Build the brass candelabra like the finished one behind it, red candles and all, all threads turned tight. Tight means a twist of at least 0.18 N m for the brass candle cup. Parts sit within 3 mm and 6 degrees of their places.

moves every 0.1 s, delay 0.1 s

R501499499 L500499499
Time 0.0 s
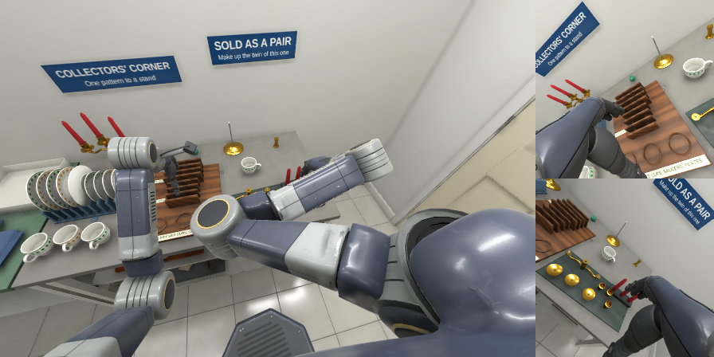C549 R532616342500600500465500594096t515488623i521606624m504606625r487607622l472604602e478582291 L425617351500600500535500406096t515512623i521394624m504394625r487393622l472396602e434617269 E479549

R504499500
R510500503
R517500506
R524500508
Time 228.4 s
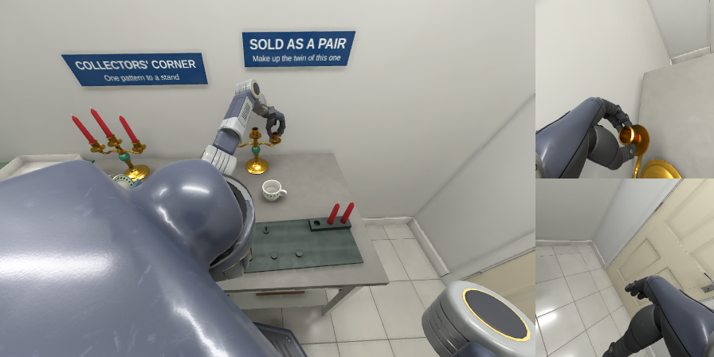C546 R620617212500600500582500557096t515488623i521606624m504606625r487607622l472604602e567583258 L506618432499600501416500446022t514472624i525434625m506436625r490457556l478458551e462588348 E555546

L500499497500526500500
L500499497500516500500
hold
L500498497500501500500
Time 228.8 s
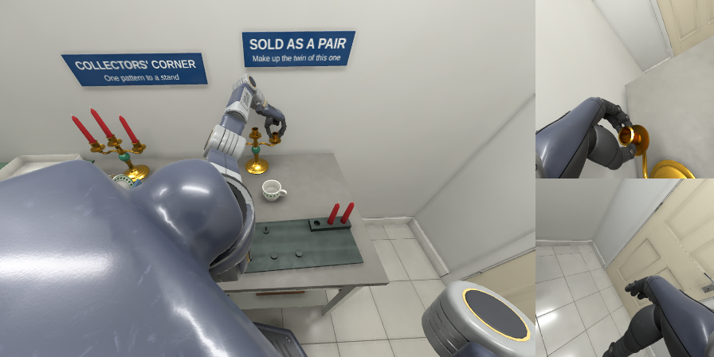C546 R620617212500600500583500557096t515488623i521606624m504606625r487607622l472604602e567583258 L506618432500600500404500474022t515472624i525434625m505436624r490457556l478458551e469576353 E555546

hold
hold
L499499497500499500500t501492498i499504499m501504499
L499499497500497500500t500497500i500501500m500501500
L499499497500487500500t500501500i500499500m500499500
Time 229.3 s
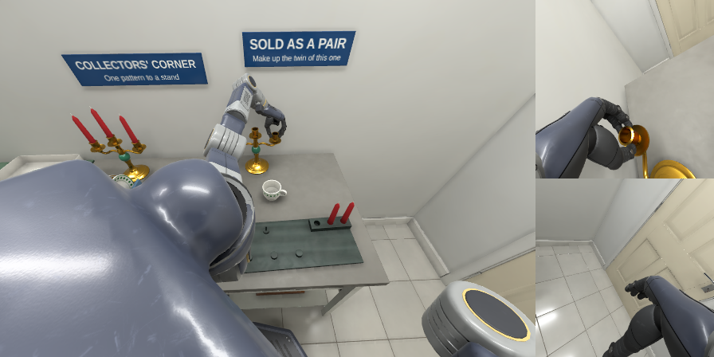C546 R620617212500600500583500556096t515488623i521606624m504606625r487607622l472604602e567583258 L506618432500600500403500474022t515472624i525434625m506436624r490457556l478458551e469576353 E555546

L499499497500477500500t500502500i500498500m499498500e481528489
L499499497500472500500t501503500i500497500m500497500
L500499498500468500500i500497500e496531487
L501500498500460500500t500502500m500499499e512537485
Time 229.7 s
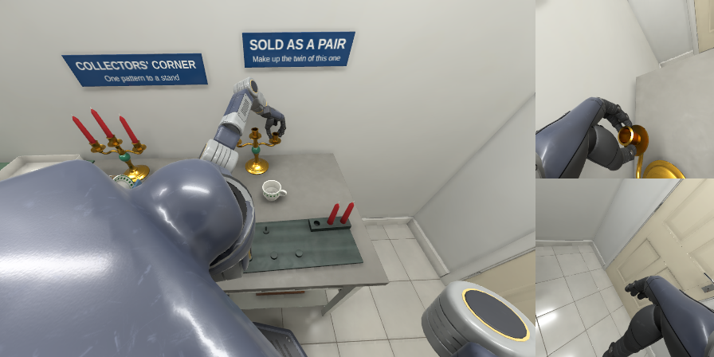C546 R620617212500600500583500556096t515488623i521606624m504606625r487607622l472604602e567583258 L506619432499600500415500447027t514474624i525432625m505433625r490457556l478458551e462587349 E555546

L501499499500452500500i500499500e517533486
L500498499500447500500t500501500
L500498498500446500500i499500500m500499501r500502504l500501501
L500498499501445500500m501498501r500501504l501502505
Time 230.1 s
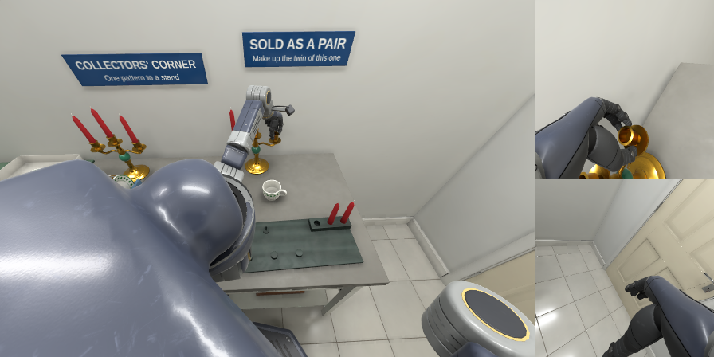C546 R620617212500600500582500557096t515488623i521606624m504606625r487607622l472604602e567583258 L506619431500600499468499405030t515476624i525430625m505432624r490457556l478458551e467599343 E555546

L500499499501445501500r500502507l500502504
L500499499500445501500
L501499499500448501500r500501505l501502503e537469515
L501498498500457501500r500500502l501501503
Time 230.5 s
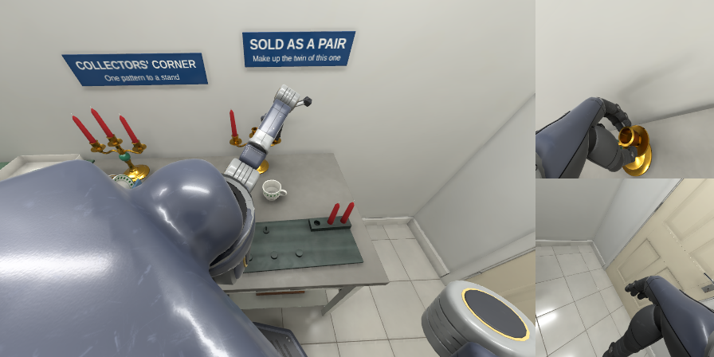C546 R620617212500600500583500556096t515488623i521606624m504606625r487607622l472604602e567583258 L506619432501600500547500412031t515476624i524430625m506430625r490460563l478461555e479597346 E555546

L499497498500466501500r500500502
L499498498500470500500
L500498498500476500500l500500501
L500499497500488500500
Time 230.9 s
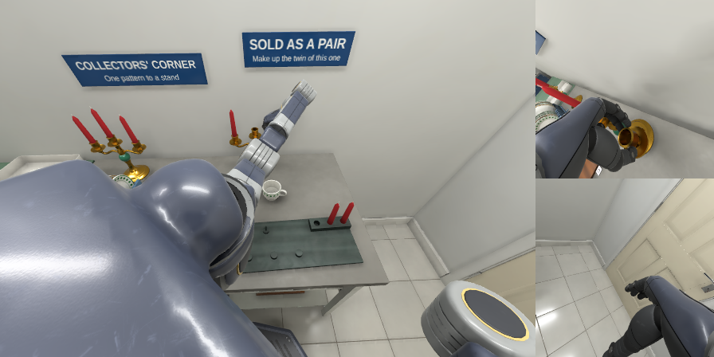C546 R620617212500600500583500556096t515488623i521606624m504606625r487607622l472604602e567583258 L506619432500600500587500451032t514477624i524430625m506430625r490460565l479462558e493583350 E555546

L500499498500497500500l500499501
L499499498
hold
Ll501500501
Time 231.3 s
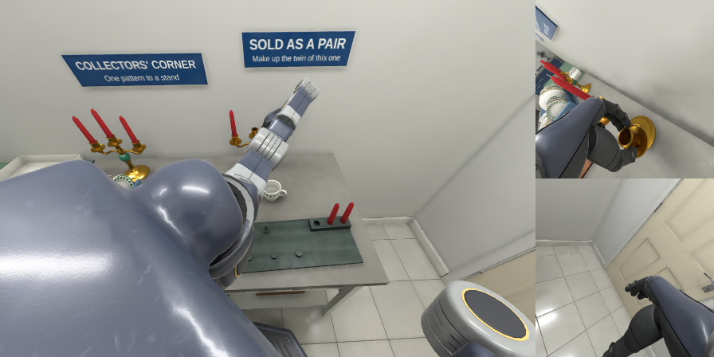C546 R620617212500600500583500557096t515488623i521606624m504606625r487607622l472604602e567583258 L506618432500600500592500461032t515477624i524430625m506430625r490460566l478461559e496578350 E555546

Lt500495500i500505500m500505500
L500499497
L500499496t500495500i500505500
Lt500501500i500505500m500505500
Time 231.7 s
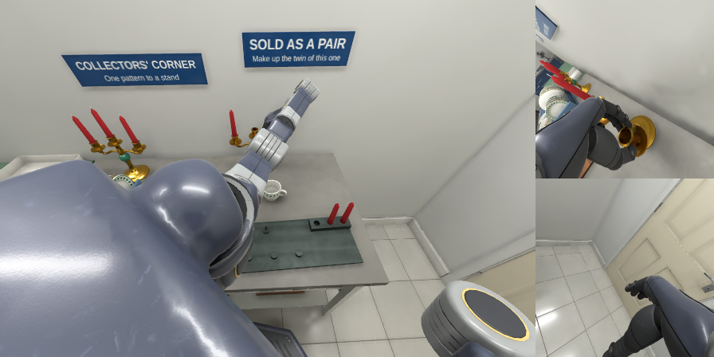C546 R620617212500600500583500556096t515488623i521606624m504606625r487607622l472604602e567583258 L506618431500600500592500461025t515474625i524434625m506434625r490460566l479461560e496578350 E555546

Lt500497499i499501499m500501499
Lt501492498i499503499m500503499r500500499l500500499
L500499498500506500500t501487497i499504499m500503499r500500497l500500497
L500499498500518500500t501487497i499505499m500504499l501500497
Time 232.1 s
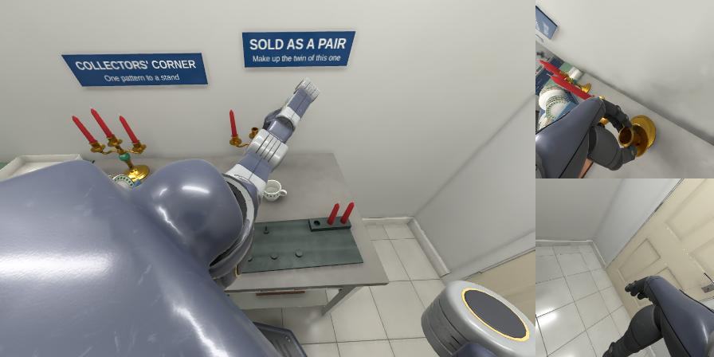C546 R620617212500600500583500557096t515488623i521606624m504606625r487607622l472604602e567583258 L507619431500600500592500460024t515473624i524434625m506435625r490460565l479461559e496578350 E555546

L499498498500527500500i499506498m500505498r500500497
L499499498500531500500i499507498r500500497l501499497
L499499498500539500500t500489497
L500499498500548500500t499491498i499506499m500504499r500500497e464527488
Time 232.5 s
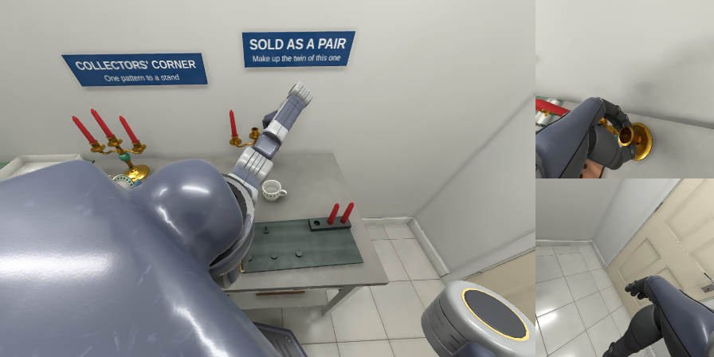C546 R620617212500600500583500557096t515488623i521606624m504606625r487607622l472604602e567583258 L507619431499600500567500426023t516472624i524434625m506435625r490460562l479460555e487591348 E555546

L500499498500551500500t499490498r500499497l500500498
L500499498500552499500t499489497i499507498l500500498
L500499498500552499500m500505498r500499497l500500498
L500499498500552500500l500499498
